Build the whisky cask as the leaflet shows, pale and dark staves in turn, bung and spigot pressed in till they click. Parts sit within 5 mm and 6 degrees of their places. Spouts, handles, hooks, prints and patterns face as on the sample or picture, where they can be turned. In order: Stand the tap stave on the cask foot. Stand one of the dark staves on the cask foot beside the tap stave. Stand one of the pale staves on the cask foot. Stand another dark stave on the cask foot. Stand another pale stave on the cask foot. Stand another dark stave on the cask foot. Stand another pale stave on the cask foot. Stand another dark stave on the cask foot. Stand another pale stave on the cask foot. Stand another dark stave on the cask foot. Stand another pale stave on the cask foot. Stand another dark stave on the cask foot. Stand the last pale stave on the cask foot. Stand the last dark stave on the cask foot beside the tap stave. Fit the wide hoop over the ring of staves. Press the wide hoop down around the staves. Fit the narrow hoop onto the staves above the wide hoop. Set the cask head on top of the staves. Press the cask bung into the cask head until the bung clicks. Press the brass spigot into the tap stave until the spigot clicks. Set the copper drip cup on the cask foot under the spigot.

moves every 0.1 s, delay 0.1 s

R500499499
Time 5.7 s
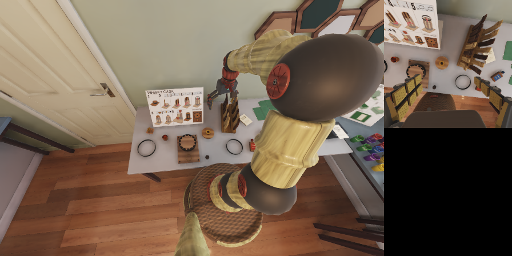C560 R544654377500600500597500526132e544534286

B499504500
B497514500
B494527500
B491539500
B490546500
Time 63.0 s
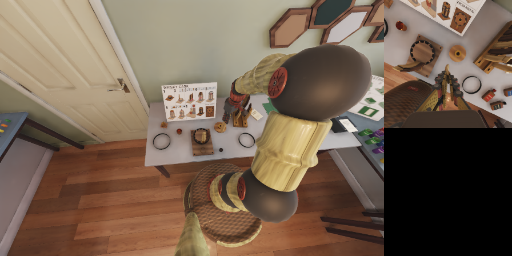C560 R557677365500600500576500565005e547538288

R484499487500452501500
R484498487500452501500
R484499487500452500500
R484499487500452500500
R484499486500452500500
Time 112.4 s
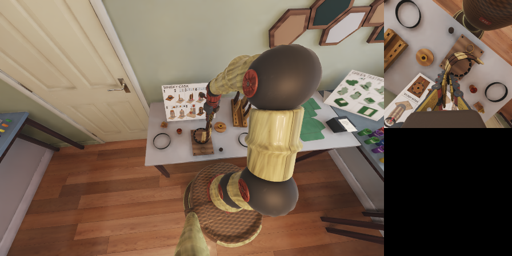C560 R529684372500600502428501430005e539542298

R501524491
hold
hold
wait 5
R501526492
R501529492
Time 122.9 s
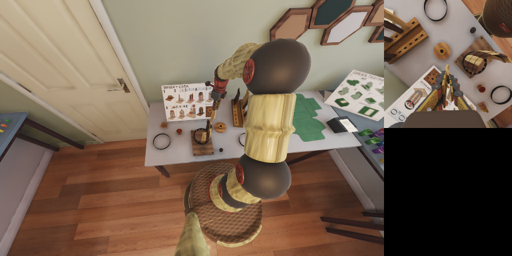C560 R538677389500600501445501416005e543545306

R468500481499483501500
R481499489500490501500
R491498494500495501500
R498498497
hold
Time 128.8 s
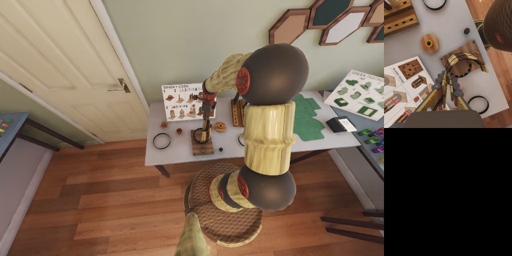C560 R524683376500600502466501406005e537543301

hold
hold
R502529491
hold
hold
R501529491
hold
R501530491
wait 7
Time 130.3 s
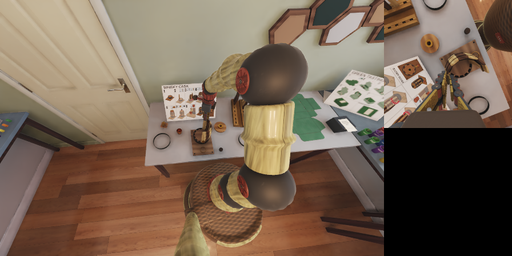C560 R524684376500600501466501406005e537543301

hold
R502530491
R502530492
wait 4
R502530491
hold
hold
hold
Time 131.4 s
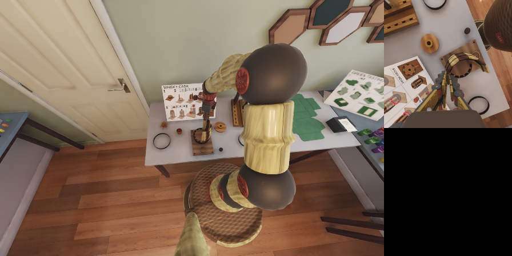C560 R524684376500600501466501406005e537544302

hold
hold
R502530491
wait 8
R502530492
hold
hold
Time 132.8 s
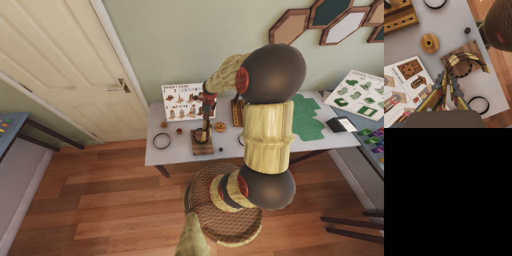C560 R524685376499600501466501406005e537544302

R502530491
hold
hold
R502530491
hold
hold
hold
hold
hold
R502530491
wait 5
R502530491
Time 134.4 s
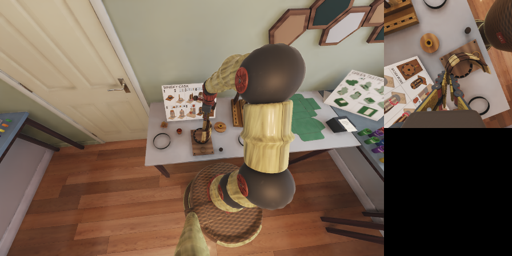C560 R524686376499600501466501406005e537544303

hold
hold
R501530491497499499500
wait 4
R502529491
hold
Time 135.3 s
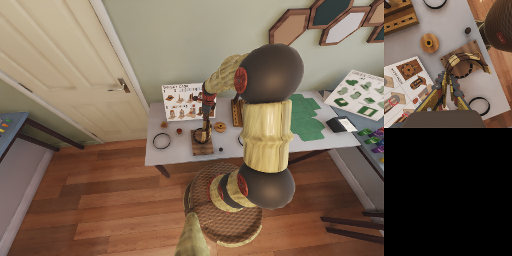C560 R524686376500600501466501406005e537544303

R502529491
hold
hold
R502529491
hold
R502529491
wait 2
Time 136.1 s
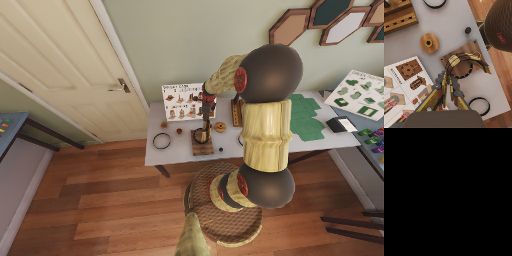C560 R524687376500600501466501406005e537544303

R501528491
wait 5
R501522493498499500528
R501516494498500500500
R501509496499500500500
R501503497500501500500
R500501498
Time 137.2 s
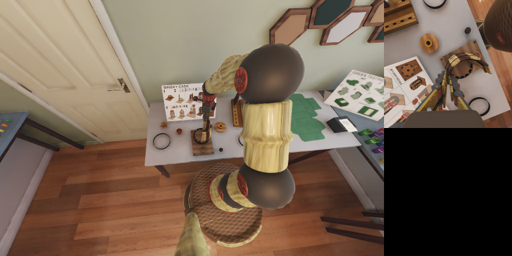C560 R525686375500600500466500406007e537544302

R500499499
hold
R501499498
hold
hold
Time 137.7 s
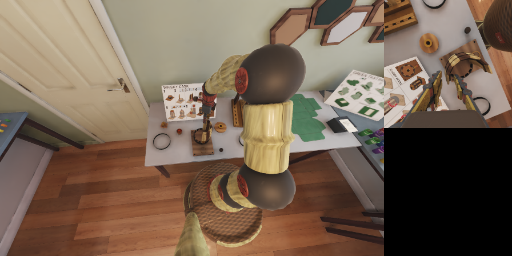C560 R525687374500600501465501406034e538544300

R501490499
R502481500
R505476501499502500500
R510479502499504500500
R519486508499508500500
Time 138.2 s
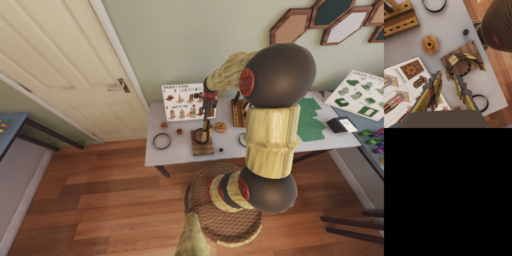C560 R526679374500600500464500407034e539542297

R530494512500512500500
R541500517500516500500
R550500520500520500500
R554500522500522500500
R556499523500522499500
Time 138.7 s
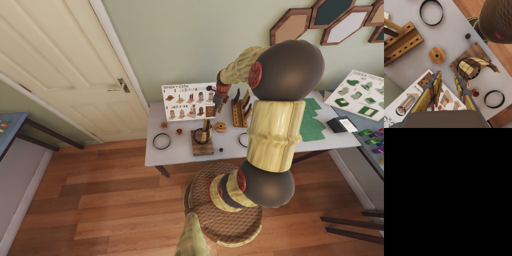C560 R545677383499600499440499420034e544542300

R555499522500522499500
R555499522500522499500
R555499522501523498500
R555499522501523498500
R554499522501522499500
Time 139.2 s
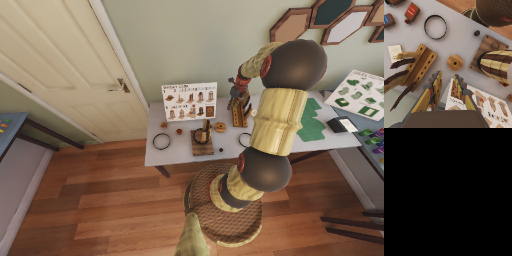C560 R573677395499600499413499450034e554547310

R554499523500522499500
R554500523500522499500
R553502522501522498500
R550509520501521498500
R544515518501519499500
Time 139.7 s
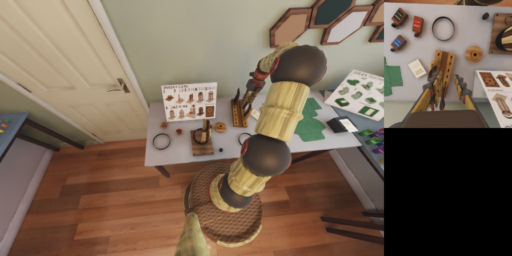C560 R600679407499600499401499488034e567555321

R533518514501515499500
R522517509501510499500
R511510504501505499500
R505504501501503499500
R501500500
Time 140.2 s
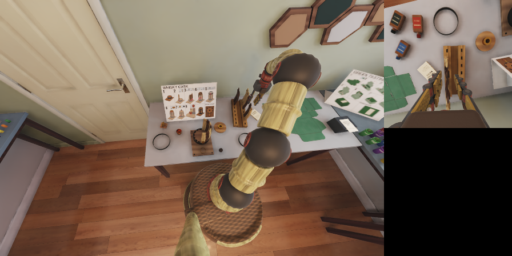C561 R613687412499600500400499508034e576565329

R500500499
hold
hold
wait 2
R498497498
R497497498
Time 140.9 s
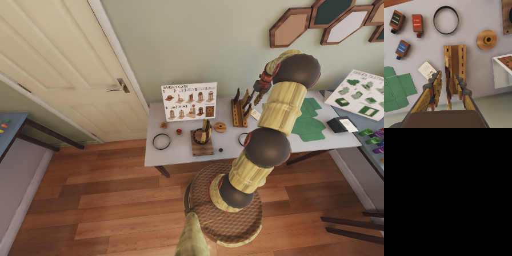C560 R614687413500600500400500508034e576566330

hold
hold
hold
R500507499500500500466
R501514499
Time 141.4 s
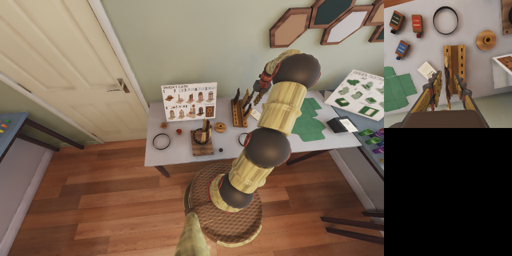C560 R614687413500600500400500508034e576565330

R500515498
R500509499
hold
hold
hold
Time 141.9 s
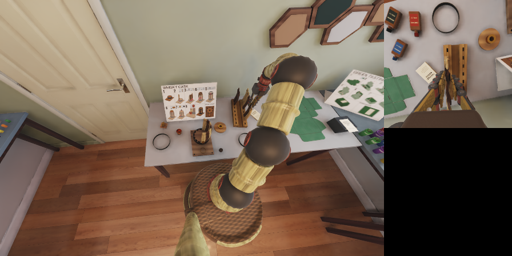C560 R614693413500600500400500508012e577568331

hold
hold
hold
R500498499
hold
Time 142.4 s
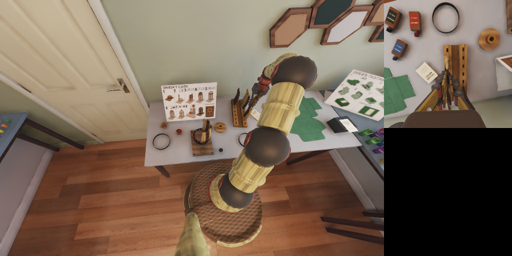C560 R614693413500600500400500508006e577568331

hold
hold
R499489499
R498479499
R495468499
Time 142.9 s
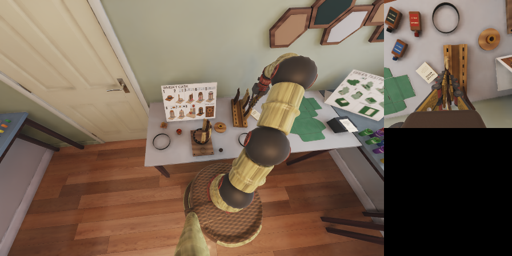C560 R614692413500600500400500508005e577568331

R489466499500499500500
R477469500500498500500
R465476499499496500500
R455485494499488500500
R450492487500479500500
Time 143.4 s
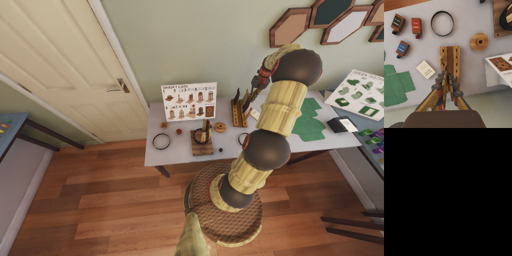C560 R605678413500600500400500506005e570560327

R446497481500472501500
R444497478500469501500
R443499477499468501500
R442499478499468501500
R442500478499467501500
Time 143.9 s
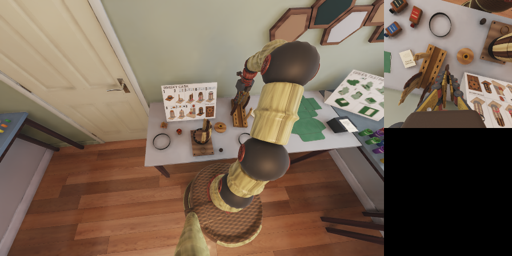C560 R578676405501600500409501459005e558551318

R442499479500467501500
R442499478500468501500
R442499478500468501500
R442499478499467501500
R443499478499467501500
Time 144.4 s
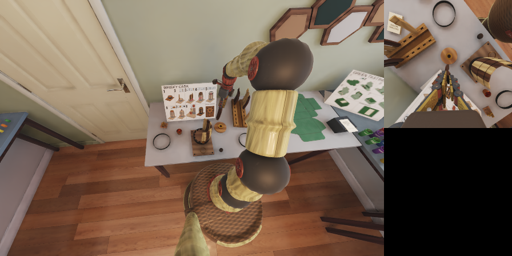C560 R549677394501600500447501415005e546546309

R444499479499469501500
R447499480500470501500
R457500483499475501500
R468499488499482502500
R481499493499489502500
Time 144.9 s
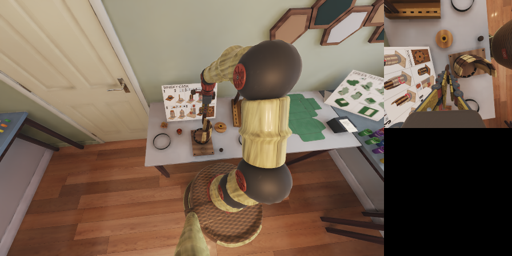C560 R522677383502600500498500400005e537544302

R491499497500494501500
hold
R500498499
hold
hold
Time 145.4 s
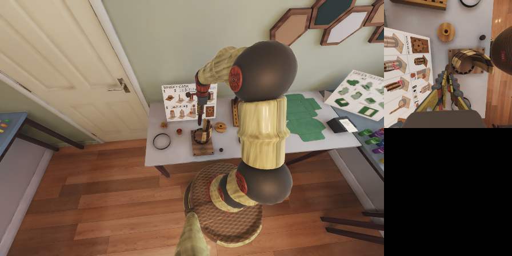C560 R516677381500600500509499400005e535543302

hold
hold
R502499500
R503499500
R503499500
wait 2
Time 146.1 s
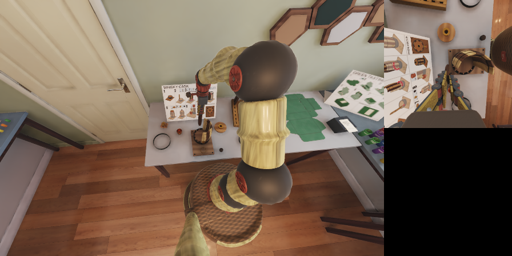C560 R516678382500600499509499400005e535544302

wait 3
R504500492
R506501485501500501500
R508502481
R507502482501500501500
R505505489
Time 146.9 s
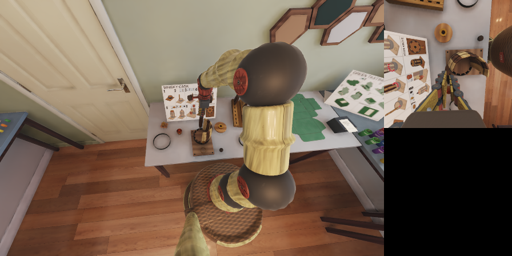C560 R518679376499600501509501400005e536542298

R502506496
R501506500
R501505500
R501502499
hold
